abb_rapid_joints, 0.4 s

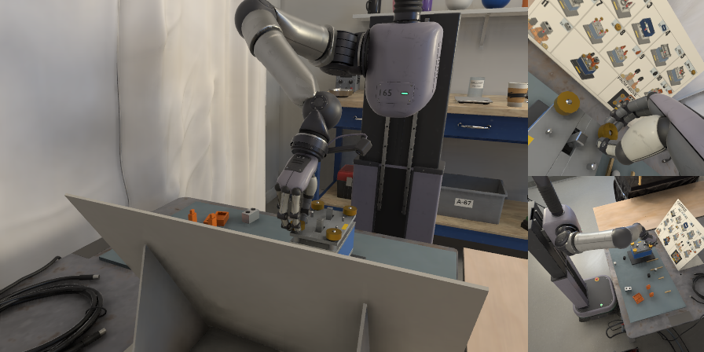R joints 111 29 46 104 56 52 -79, 541 -76 871, -2 0 -100, 99 -15 -2, 17, tips 14 25 104, 20 55 105, 5 56 105, -9 35 47. Torso joints 774. Base. Camera 1098 140 1146, -85 -43 -31, -45 89 0
MoveAbsJ [110.5,29.1,45.7,104.0,56.2,51.6,-78.7], vmax, fine, tool0;
g_MoveTo 17.2;
Set_thumb [13.5,25.4,104.0];
Set_index [20.1,54.5,105.4];
Set_middle [5.0,55.9,104.9];
Set_ring [-8.5,35.2,47.1];
Set_torso [774.0];
Set_base [0.0,0.0,0.0];

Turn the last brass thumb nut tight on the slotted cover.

MoveAbsJ [102.2,14.0,54.2,83.9,79.1,85.1,-42.9], vmax, fine, tool0;
g_MoveTo 1.9;
Set_thumb [13.9,40.9,99.1];
Set_index [19.0,46.3,102.9];
Set_middle [5.1,47.3,102.5];
Set_ring [-9.0,36.2,46.7];
Set_base [-0.1,0.1,0.0];
